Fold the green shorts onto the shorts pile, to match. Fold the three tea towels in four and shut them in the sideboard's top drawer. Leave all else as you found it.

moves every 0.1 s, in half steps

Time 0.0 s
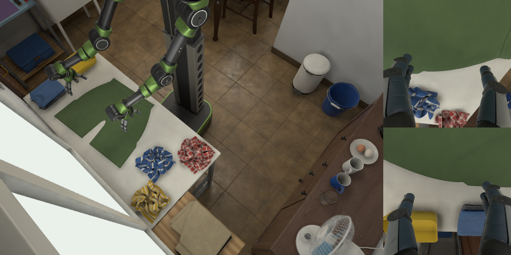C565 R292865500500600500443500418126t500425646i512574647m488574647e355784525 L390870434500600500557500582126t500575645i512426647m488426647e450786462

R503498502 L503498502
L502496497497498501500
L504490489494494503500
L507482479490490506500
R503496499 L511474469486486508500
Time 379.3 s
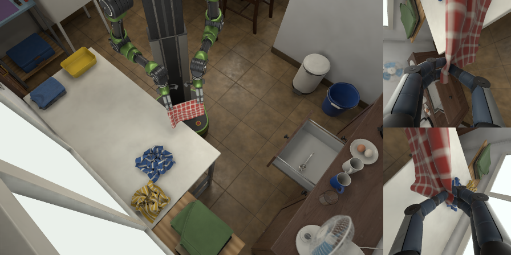C565 R459843441524571433518429431000t500493642i512507644m488507644e386793524 L504843452510571430482571568000t500508642i512491644m488491645e526793563

B528562569
B528562568
B527560566
B526557562
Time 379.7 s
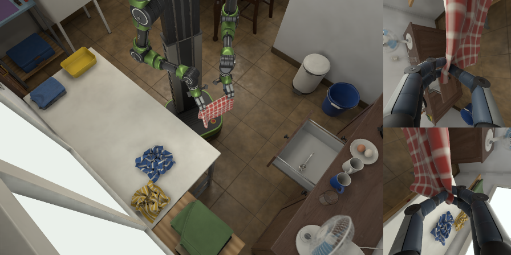C565 R508843439537571440532430437000t500493642i512507644m488507644e419793506 L550843460524571433468571563000t500508642i512491644m488491644e548793573

B524552557
B521546551
B518539544
B515531535
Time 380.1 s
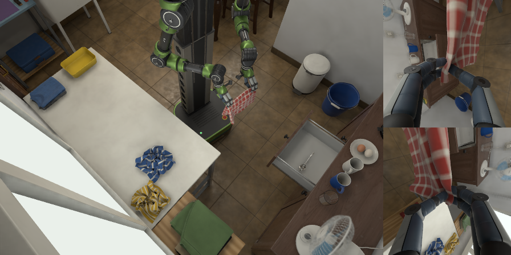C565 R546843446545571446541430442000t500493642i512507644m488507644e446793497 L583843473534570438458571557000t500508642i512491644m488491644e563793583

B511522525
B507513515
B503505506
B505501502
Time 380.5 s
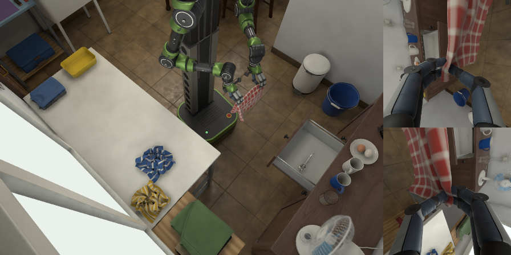C565 R557843449548571448544429445000t500493642i512507644m488507644e456793496 L594843478537570439456571555000t500508642i512491644m488491644e568793587

B511502502
B519504503
B526506504
B534508506
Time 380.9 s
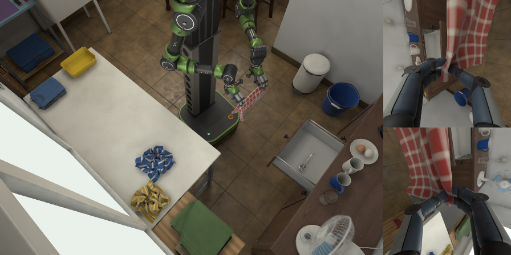C565 R562843445549570449544429445000t500493642i512507644m488507644e462793490 L598843474538570440456571555000t500508642i512491644m488491644e573793583

B541510507
B546511508
B550511509
B555512510
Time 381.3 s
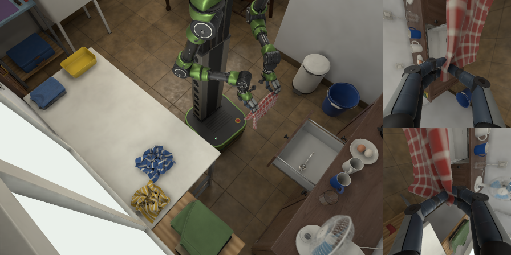C565 R581843433550571450546429446000t500493642i512507644m488507644e479793477 L616843464539570441454571554000t500508642i512491644m488491644e588793572

B559513510
B561514510
B563514511
B565515512
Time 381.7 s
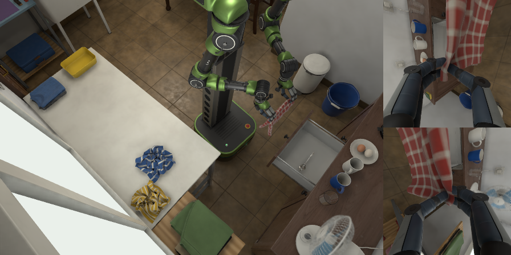C565 R605843419552571452548429448000t500493642i512507644m488507644e502793459 L639843450541570442452571552000t500508642i512491644m488491644e608793557

B565515512
B564515511
B563514510
B560513510
